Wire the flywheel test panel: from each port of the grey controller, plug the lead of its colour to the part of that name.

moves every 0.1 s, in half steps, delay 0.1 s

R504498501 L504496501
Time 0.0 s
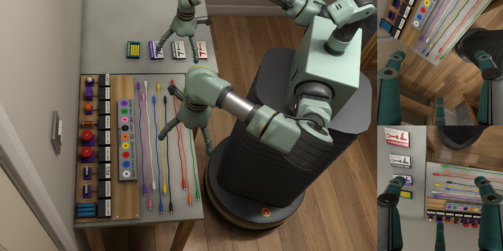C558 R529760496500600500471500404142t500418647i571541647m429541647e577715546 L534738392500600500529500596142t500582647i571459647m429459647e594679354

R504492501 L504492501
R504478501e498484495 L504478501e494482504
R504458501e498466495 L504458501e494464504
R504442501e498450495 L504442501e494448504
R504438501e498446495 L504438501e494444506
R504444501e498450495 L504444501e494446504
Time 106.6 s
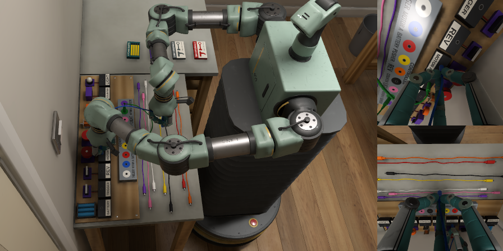C558 R517788432505600499459501409001t500489647i506505646m496504645e512735501 L465807412496600501460499408000t500512646i504496645m495495646e525736373

L505508498
hold
hold
L504504499
hold
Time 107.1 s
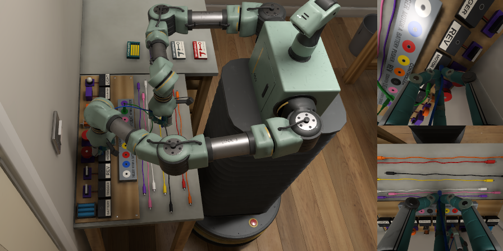C558 R516788431505600499459501409001t500489647i506505646m496504645e512735501 L465808412496600500460499408000t500512646i504496645m495495646e525736372

hold
L504508499
L504512499
L504518499
L504522499
L504524499
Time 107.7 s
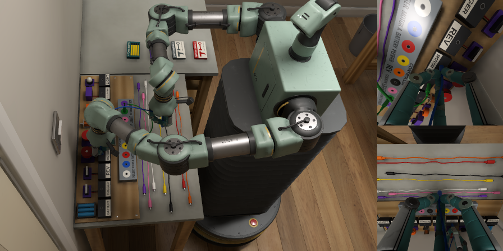C558 R517787431505600499459501409001t500489647i506505646m496504645e512735501 L465808412496600501460499408000t500512646i504496645m495495646e525736373

L504526499
hold
hold
L505516498
L505508498
hold
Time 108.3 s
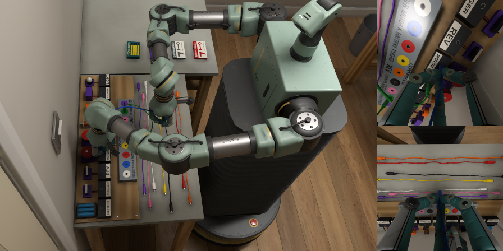C558 R517788431505600499459501409001t500489647i506505646m496504645e512735501 L465808412496600501460499408000t500512646i504496645m495495646e525737373

L504506499
hold
hold
Lt500505499i504498500m496498500
hold
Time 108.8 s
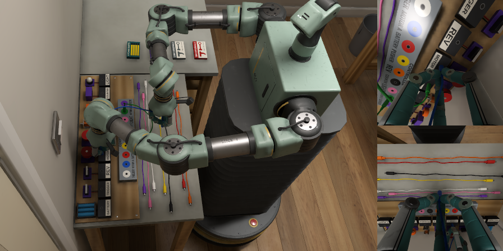C558 R516788431505600499459501409001t500489647i506505646m496504645e512735501 L465808412496600500460499408001t500512646i504496645m495495646e525736373

Lt500505499
L504504499t500505499i504498500m496498500
Lt500506499i504498500m496498500
Lt500507500m496498500
Lt500510502i504498500m496498500
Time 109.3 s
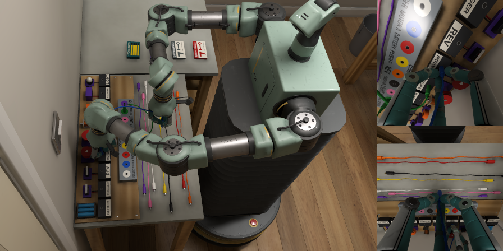C558 R516788431505600499459501409001t500489647i506505646m496504645e512735501 L465810412497600500460499408015t500521644i509493644m489492645e525737373

Lt500511502i504498500m496499500
Lt500510501i505498500m496499499
Lt500508501i506498501m495499500
Li506498501m495498500
Li506497501m494497501
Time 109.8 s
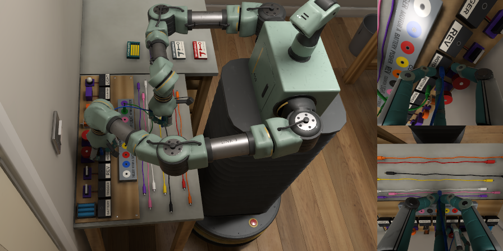C558 R516788431505600499459501409001t500489647i506505646m496504645e512735501 L465810412497600500460499408033t500536647i516490645m483490645e525737373

Lt500501500i506497501m494497501
Li506497501m494497501
L503492499i506497501m494497501
L503488497i506496501m494497501
L502486494i506496501m494497501
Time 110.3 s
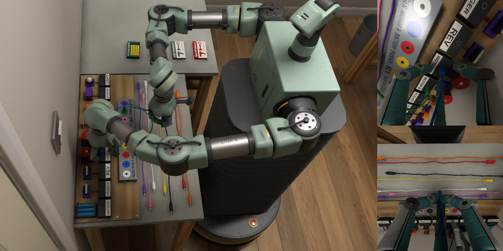C558 R516788431505600499459501409001t500489647i506505646m496504645e512735501 L465809412497600500460499408048t500537647i526485646m474485646e525737372

L502486494i506496500m494497500
L502486494i506497500m494497500
L502484494i506497500m495497500
L502484494i505497500m496497500
L502484494i503498500m497498500
